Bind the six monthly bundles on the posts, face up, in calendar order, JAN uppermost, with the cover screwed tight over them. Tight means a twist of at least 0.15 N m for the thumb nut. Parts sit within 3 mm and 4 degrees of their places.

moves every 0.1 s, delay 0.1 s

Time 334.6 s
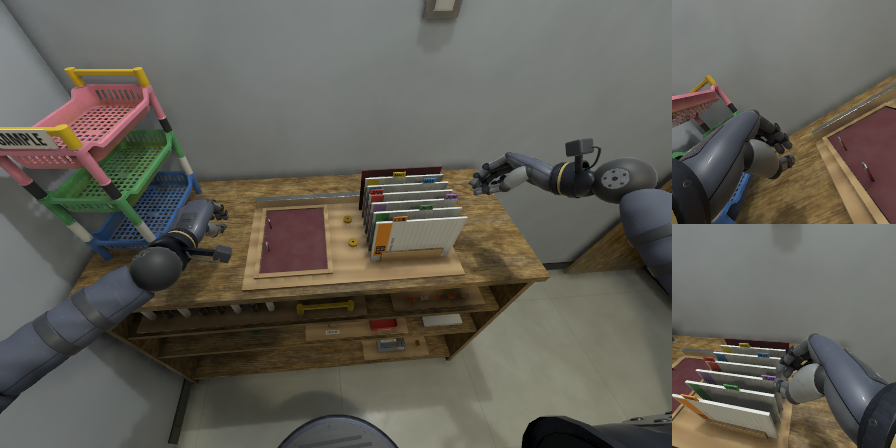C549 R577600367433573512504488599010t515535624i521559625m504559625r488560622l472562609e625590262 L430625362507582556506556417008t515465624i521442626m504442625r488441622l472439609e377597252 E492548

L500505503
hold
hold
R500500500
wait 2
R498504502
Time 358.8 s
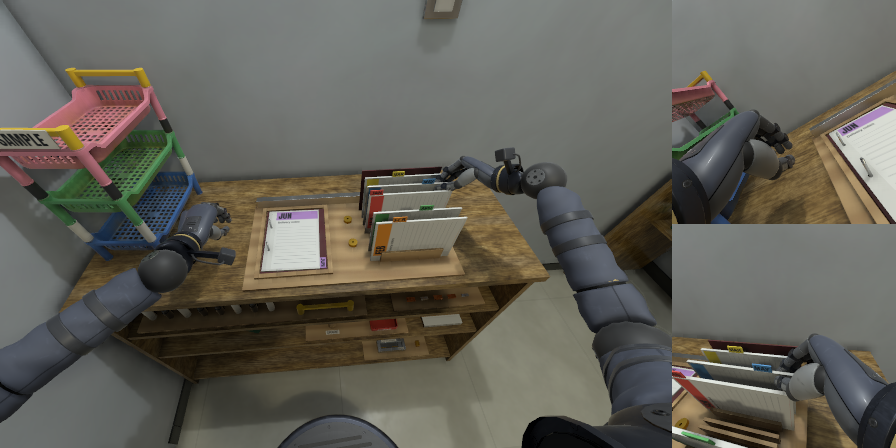C549 R565615387434574512503487599000t515540624i519554625m504554625r488555622l472551610e607603281 L430626363507582556507556417008t515465624i521442626m504442625r488441622l472439609e378598252 E492548

R490478500501500489500
R486469498501500485500
R482459498502500482500
R478454498502500480500
R473449498501500482500
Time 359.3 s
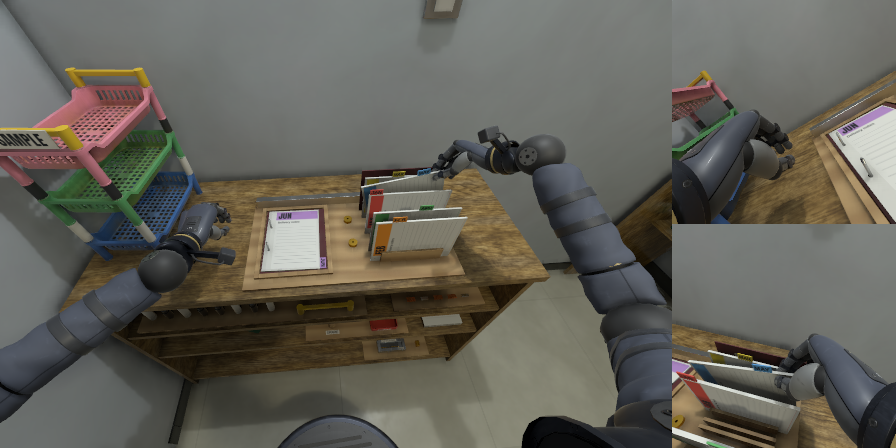C549 R559601387454588514499484599000t515540624i519554625m504554625r488554622l472551610e608594290 L430626363507582556507556417008t515465624i521442626m504442625r488441622l472439609e378598252 E492548

R468446497500501486500
R462443496501500490500
R459442496500500493500
R460448495498502496500t502529486i501481491m500492496
R464457494495505499500
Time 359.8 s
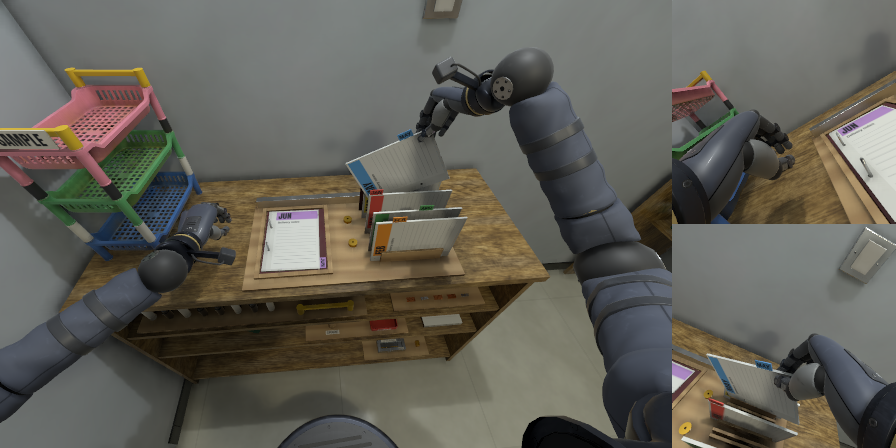C549 R541572385474596514496484599000t516540624i519555625m504553625r488550621l472551610e595580310 L430626363507582556507556417008t515465624i521442626m504442625r488441622l472439609e378598252 E492548

R469470491491509502500
R474482490488513504500i503480491m501493497
R479495488484516507500e478484514
R483503487482518509500e489482509
R485506486481520510500e498481505
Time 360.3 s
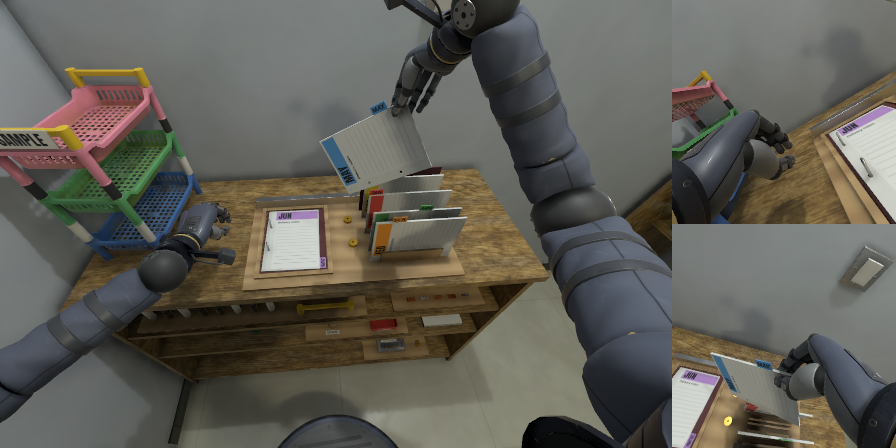C549 R526562380469595499519506598000t517540624i520555626m505553625r488550620l472551610e582569320 L430626363508582556507556417008t515465624i521442626m504442625r488441622l472439609e378598252 E492548

R486506486481520510500e500479504
R485506486481520510500e499479504
R485506486480520509500t500529485i499482491r500498499e499481503
R485506486480520509500e494492503
R485506486481520510500e491501503
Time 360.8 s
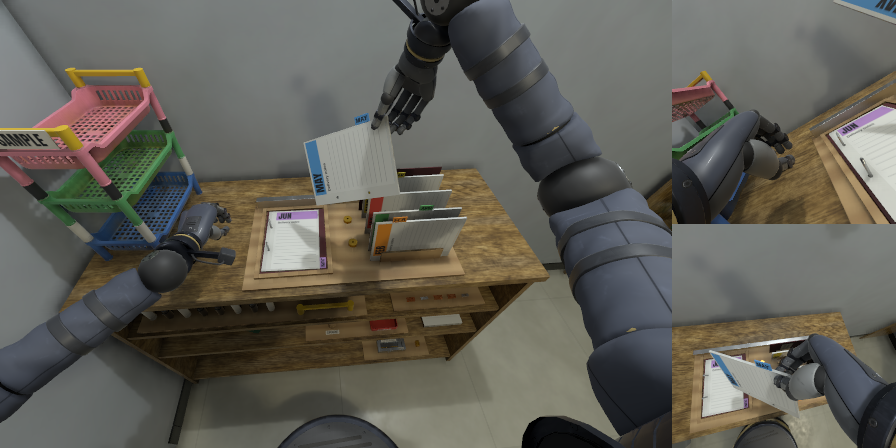C549 R517565371450585482548544576000t516540624i520555625m505553625r488550620l472551610e581560322 L430626363508582556507556417008t515465624i521442626m504442625r488441622l472439609e378598252 E492548

R484510485483520511500e492508502
R484514485485520512500
R485522485490519514500
R485530486495520516500
R485538486500521518500t500529486i501481492r500498499
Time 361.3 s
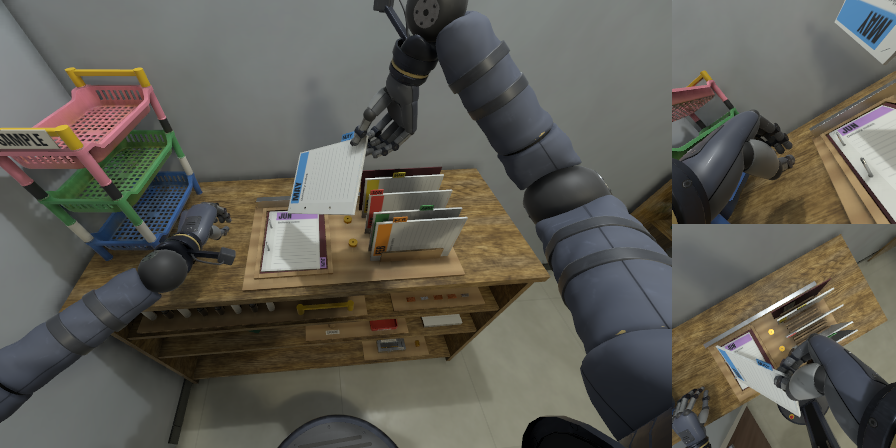C549 R508573364426566485556572542000t516540624i519555625m505552625r488550620l472551610e581573319 L430626363508582556507556417008t515465624i521442626m504442625r488441622l472439609e378598252 E492548

R484544486503521519500
R483547486505521519500
R482547486507521519500i503479491m500494497r500500501
R481548485507521519500
R481548485506521520500e498555451
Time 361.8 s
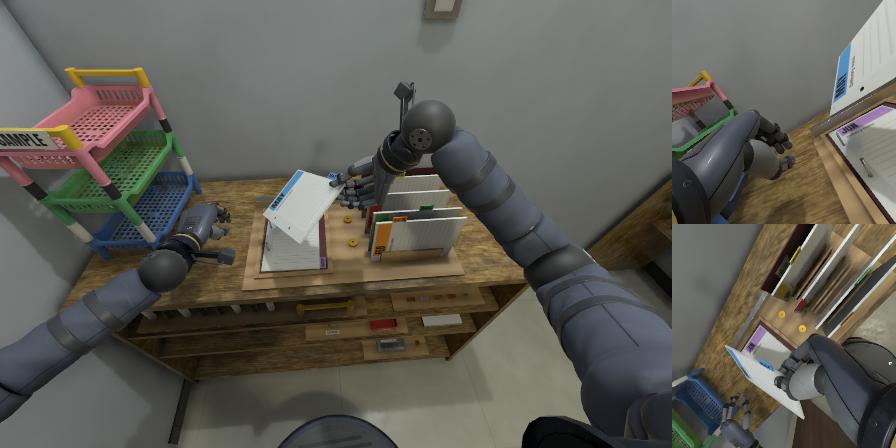C549 R498596358410537522542586529000t515539624i519554625m504552625r488549620l472551610e588601301 L430626363508582556507556417008t515465624i521442626m504442625r488441622l472439609e378598252 E492548

R480548485506521520500t500531484i499484492r501497499e480564439
R480547486507521519500i499486493r501496498e463567426
R482543488506519517500i500484492e455556422
R485536490505517514500t500531485i502481491e455539427
R489527493504513510500i498485494e466522446
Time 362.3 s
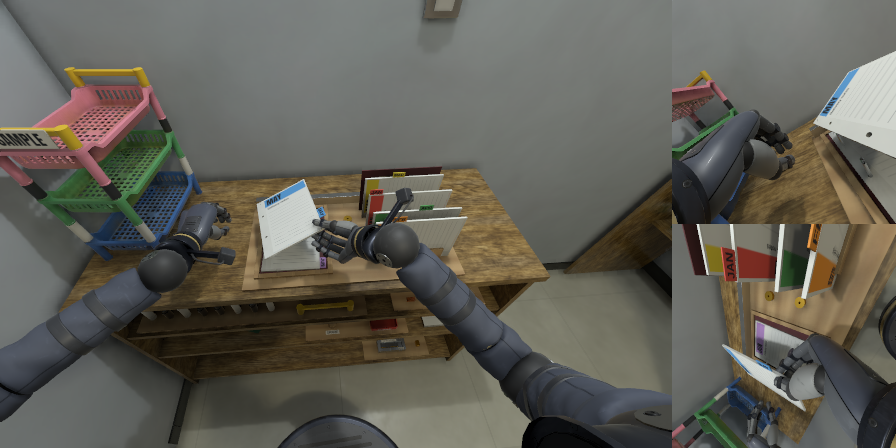C549 R488619352417503556521594527000t515538624i524553625m504552624r488550621l472551610e571630265 L430626363508582556507556417008t515465624i521442626m504442625r488441622l472439609e378598252 E492548

R493518495503508506500i497487495m500495498e479511467
R497509498501504503500t501531485i499484493e491505485
R499504500i497486494
R499500500
Ri498485493r500496498
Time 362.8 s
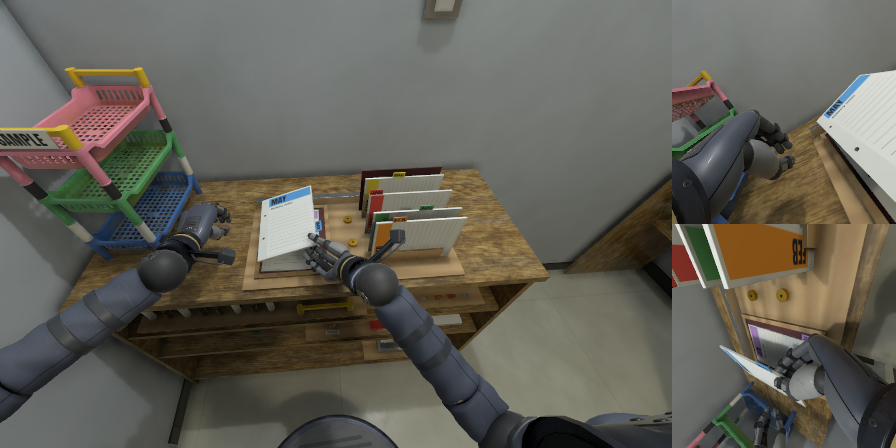C549 R486625351424495565517595527000t515539624i521554625m504552625r488550621l472551610e565633256 L430626363508582556507556417008t515465624i521442626m504442625r488441622l472439609e378598252 E492548

hold
hold
R500502500501500502500
R500506500502501503500r501495498
R501511500502502504500
